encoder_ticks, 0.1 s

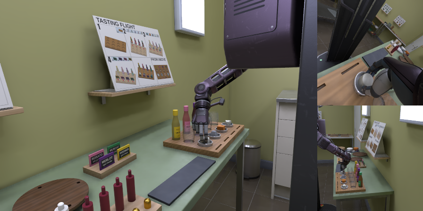R joints 72 37 -114 88 120 -54 -98, 369 -96 902, -3 -2 -100, -66 75 1, 30, tips 13 17 104, 20 59 106, 5 60 105, -8 36 47, -18 35 43. Torso joints 813. Base. Camera -220 428 1178, 86 -47 -18, -48 -87 -4
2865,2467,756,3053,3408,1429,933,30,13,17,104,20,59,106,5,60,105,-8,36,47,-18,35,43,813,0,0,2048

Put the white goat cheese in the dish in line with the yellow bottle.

2859,2466,757,3047,3406,1430,928,15,13,30,101,19,52,104,5,54,103,-9,35,48,-18,35,43,814,0,0,2048
